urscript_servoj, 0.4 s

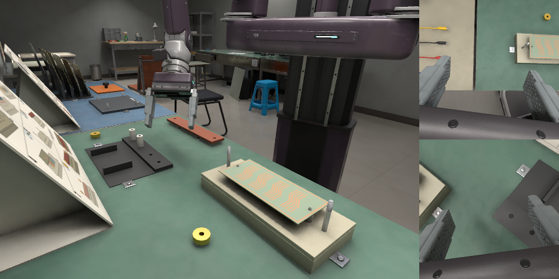R joints 26 10 85 90 126 40 -5, 350 -201 119, 50 33 -80, 54 -84 -1, 94. L joints 63 -5 34 118 54 45 50, 301 378 352, 53 -23 -82, -40 -92 0, 94. Torso joints 888. Base. Camera 749 232 324, -73 -56 -39, -62 79 2
servoj([0.4522, 0.1762, 1.4763, 1.5672, 2.1909, 0.6907, -0.0872]) # right
rq_move(0) # right
servoj([1.1020, -0.0922, 0.5904, 2.0647, 0.9482, 0.7926, 0.8648]) # left
rq_move(0) # left
set_torso([0.888])
set_base([0.000, 0.000, 0.0000])

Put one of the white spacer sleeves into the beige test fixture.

servoj([0.7902, 0.3062, 1.4247, 1.4593, 2.0653, 0.6761, -0.0690]) # right
servoj([1.1006, -0.0931, 0.5902, 2.0655, 0.9490, 0.7902, 0.8654]) # left
set_base([0.000, 0.000, 0.0001])
